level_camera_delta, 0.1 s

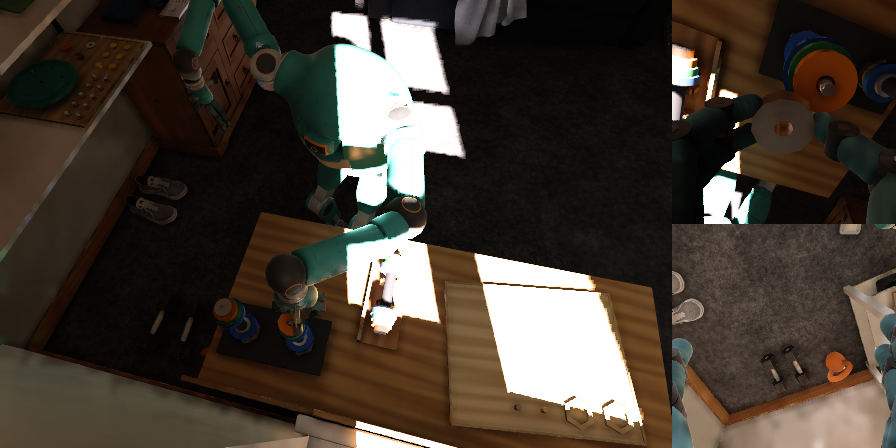R -487 991 980, -1 100 1, 82 1 -57, 126, tips 0 -75 146, 12 74 147, -12 74 147. L -114 870 247, 1 100 1, -100 1 -7, 33, tips 0 26 145, 12 -22 146, -12 -24 147. Base. Camera 1181, -4 88 48, 100 4 0

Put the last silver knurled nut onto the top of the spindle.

R501500500t500500500i500500500m500500500 L501500500500500500485t500479493i500516495m500518494 B508479500
